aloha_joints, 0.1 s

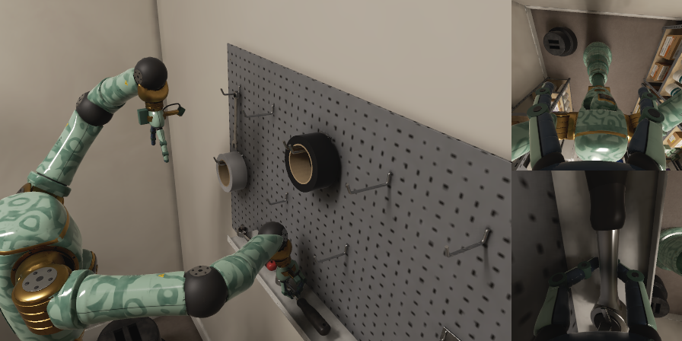R joints 97 34 -106 72 -104 76 43, 530 -220 1171, 28 -26 -93, -96 0 -29, 0, tips 0 -1 92, 0 3 92. L joints 139 19 -88 77 -47 115 -21, 303 30 1498, 0 0 -100, 0 -100 0, 83, tips 0 50 96, 0 -49 97. Torso joints 586. Camera 92 -812 1896, 42 77 -47, 88 -48 0
[2.424, 0.324, -1.532, 1.335, -0.813, 2.005, -0.367, 1.00, 0.000, 0.050, 0.096, 0.000, -0.049, 0.097, 1.698, 0.595, -1.852, 1.251, -1.807, 1.334, 0.753, 0.00, 0.000, -0.001, 0.092, 0.000, 0.003, 0.092, 0.586]

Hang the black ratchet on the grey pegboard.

[2.425, 0.325, -1.531, 1.339, -0.811, 2.004, -0.365, 1.00, 0.000, 0.050, 0.096, 0.000, -0.049, 0.097, 1.727, 0.598, -1.841, 1.255, -1.793, 1.364, 0.740, 0.00, 0.000, 0.010, 0.085, 0.000, -0.015, 0.080, 0.586]
